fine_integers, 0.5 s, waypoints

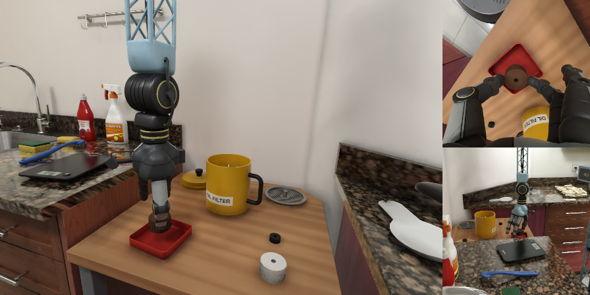R 370 -388 82, 3 1 -100, 94 34 3, 45, tips 0 -35 176, 30 98 176, 0 33 178, -30 95 176. Camera -112 -523 368, 97 -2 -25, -2 -100 3
36970,-38823,8204,17840,25546,373,4473,0,-3533,17559,3034,9772,17552,0,3271,17762,-3035,9465,17650

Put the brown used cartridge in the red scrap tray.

37160,-39147,6125,17847,25551,366,3023,0,-2841,17395,3034,9752,17563,0,2150,17492,-3034,9560,17625
